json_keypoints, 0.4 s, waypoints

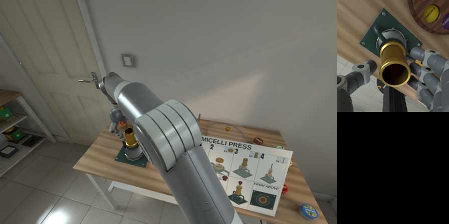R 488 452 187, 2 -4 -100, 52 -85 5, 59, tips 0 -42 176, 30 39 178, 0 40 178, -30 39 178. Base. Camera 25 170 725, 77 12 -62, 15 -99 0
{"arm": {"points": [485.2, 457.1, 307.1, 467.1, 485.8, 185.4, 508.2, 418.4, 189.1], "thumb": [0.0, -42.0, 175.7], "index": [30.3, 39.2, 177.7], "middle": [0.0, 40.3, 178.3], "ring": [-30.3, 39.5, 177.8]}, "base": [0.0, 0.0, 0.000]}

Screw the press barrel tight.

{"arm": {"points": [482.4, 450.6, 307.4, 447.5, 456.8, 186.2, 525.0, 442.7, 188.8], "thumb": [0.0, -42.7, 176.1], "index": [30.3, 40.4, 177.0], "middle": [0.0, 39.8, 178.2], "ring": [-30.3, 39.6, 177.8]}}
